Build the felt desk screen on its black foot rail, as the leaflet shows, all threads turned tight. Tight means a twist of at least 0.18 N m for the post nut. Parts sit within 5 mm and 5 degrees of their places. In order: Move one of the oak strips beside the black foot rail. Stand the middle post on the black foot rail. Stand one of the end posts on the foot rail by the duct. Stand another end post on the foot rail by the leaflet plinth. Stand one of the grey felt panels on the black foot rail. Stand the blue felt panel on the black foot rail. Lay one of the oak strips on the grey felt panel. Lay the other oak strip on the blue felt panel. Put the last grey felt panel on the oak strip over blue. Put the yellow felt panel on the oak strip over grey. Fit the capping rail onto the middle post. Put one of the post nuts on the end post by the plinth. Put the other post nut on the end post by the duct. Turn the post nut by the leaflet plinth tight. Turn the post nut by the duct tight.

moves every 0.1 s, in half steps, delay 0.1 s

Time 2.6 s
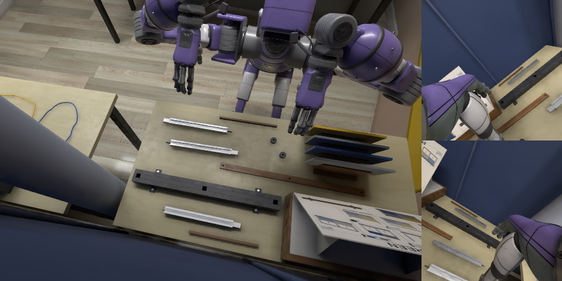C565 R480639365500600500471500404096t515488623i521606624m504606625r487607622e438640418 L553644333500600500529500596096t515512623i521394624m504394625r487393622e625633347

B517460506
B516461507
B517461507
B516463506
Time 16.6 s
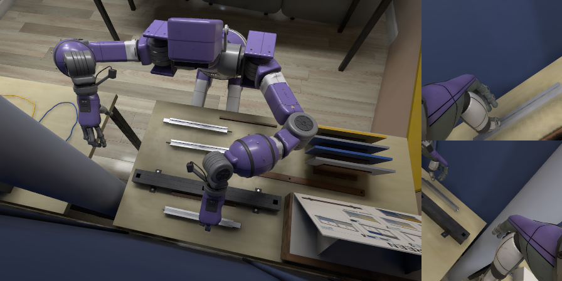C565 R404671338500600500494500400096t515488623i521606624m504606625r487607622e367661415 L492700269501600500519499598019t515470625i524436625m507436625r490459566e561664329

L516530470
L506522485
hold
hold
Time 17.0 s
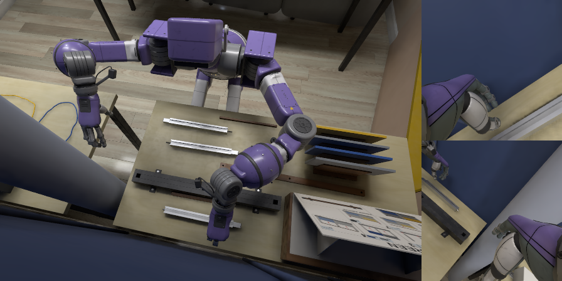C565 R404671338500600500494500400096t515488623i521606624m504606625r487607622e367661415 L496704261501600500519500598019t515470625i524436625m507436625r490459566e561667329

hold
L509502521498504500500
L520504542498510500500
L529502561502514502500
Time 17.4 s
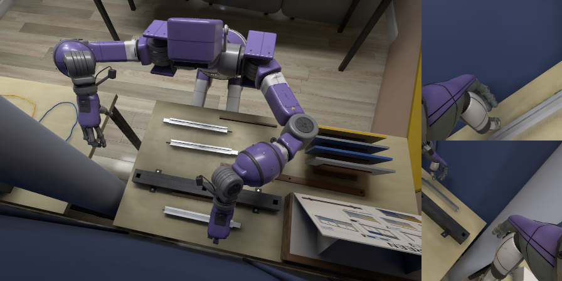C565 R404671338500600500494500400096t515488623i521606624m504606625r487607622e367661415 L497705264501600499521501598019t515470625i524436625m507436625r490459566e563667329

L532496572509518505500
L523488576519518505500e554492527
L510482573527512502500
L490480574530502498500
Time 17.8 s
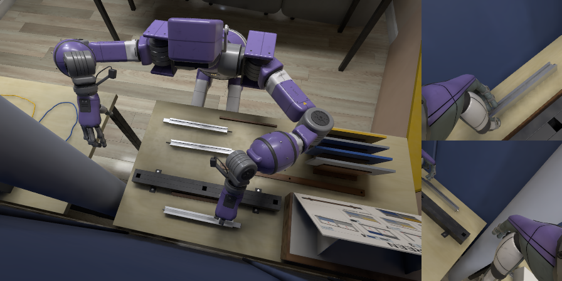C565 R405671339500600500494500400096t515488623i521606624m504606625r487607622e367661415 L502703279498600507532494595020t515471625i524436625m507436625r490459566e576668335

L474484574529494494500
L467494569523488489500
L471504554514486488500
L481518537509488489500
